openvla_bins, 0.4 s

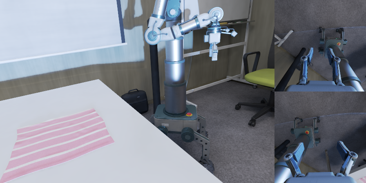R 410 -179 927, 11 93 35, -26 37 -89, 96. L 568 -328 1293, 9 93 36, -26 37 -89, 45. Base. Camera 334, -10 -93 -36

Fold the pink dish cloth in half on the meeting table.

128 128 128 128 128 128 255 128 128 129 128 128 128 119 160 132 91
